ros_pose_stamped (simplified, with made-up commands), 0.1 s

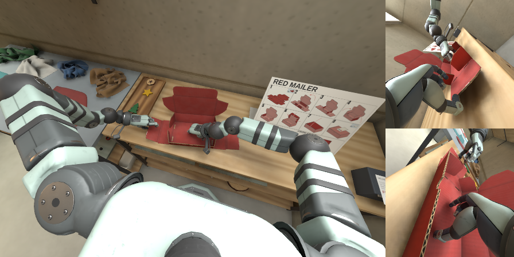R 415 100 794, 13 -2 -99, 22 98 1, 45, tips 10 0 104, 12 78 105, 5 37 63, -8 34 55. L 378 322 824, 24 -34 -91, -26 88 -40, 27, tips 13 -12 90, 13 -68 91, 5 -37 62, -8 -34 55. Base. Head 18 62. Camera 110 23 1461, 45 14 -88, 30 -95 0
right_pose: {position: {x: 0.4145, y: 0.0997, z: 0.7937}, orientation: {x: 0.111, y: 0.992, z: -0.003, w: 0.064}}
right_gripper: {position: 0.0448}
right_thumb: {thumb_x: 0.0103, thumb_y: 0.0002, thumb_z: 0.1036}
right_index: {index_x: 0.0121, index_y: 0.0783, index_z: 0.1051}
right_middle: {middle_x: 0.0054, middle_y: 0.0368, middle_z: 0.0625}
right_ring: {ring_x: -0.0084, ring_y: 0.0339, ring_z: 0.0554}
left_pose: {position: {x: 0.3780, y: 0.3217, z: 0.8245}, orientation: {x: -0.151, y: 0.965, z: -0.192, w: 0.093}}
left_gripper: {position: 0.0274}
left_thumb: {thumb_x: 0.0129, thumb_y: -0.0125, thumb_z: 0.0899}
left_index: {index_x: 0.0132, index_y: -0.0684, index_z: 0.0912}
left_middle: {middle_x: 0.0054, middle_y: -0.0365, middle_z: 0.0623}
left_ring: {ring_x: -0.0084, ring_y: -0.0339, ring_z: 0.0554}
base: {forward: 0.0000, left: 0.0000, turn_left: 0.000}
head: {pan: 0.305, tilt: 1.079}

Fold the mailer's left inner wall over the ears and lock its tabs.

right_pose: {position: {x: 0.4131, y: 0.0986, z: 0.7827}, orientation: {x: 0.109, y: 0.992, z: -0.003, w: 0.061}}
right_gripper: {position: 0.0300}
right_thumb: {thumb_x: 0.0125, thumb_y: 0.0093, thumb_z: 0.1038}
right_index: {index_x: 0.0141, index_y: 0.0797, index_z: 0.1051}
right_middle: {middle_x: 0.0054, middle_y: 0.0368, middle_z: 0.0626}
right_ring: {ring_x: -0.0083, ring_y: 0.0340, ring_z: 0.0554}
left_pose: {position: {x: 0.3817, y: 0.3050, z: 0.8271}, orientation: {x: -0.149, y: 0.969, z: -0.178, w: 0.090}}
left_gripper: {position: 0.0241}
left_thumb: {thumb_x: 0.0140, thumb_y: -0.0146, thumb_z: 0.0889}
left_index: {index_x: 0.0131, index_y: -0.0685, index_z: 0.0911}
left_middle: {middle_x: 0.0054, middle_y: -0.0371, middle_z: 0.0620}
left_ring: {ring_x: -0.0084, ring_y: -0.0333, ring_z: 0.0551}
base: {forward: 0.0001, left: -0.0002, turn_left: 0.000}
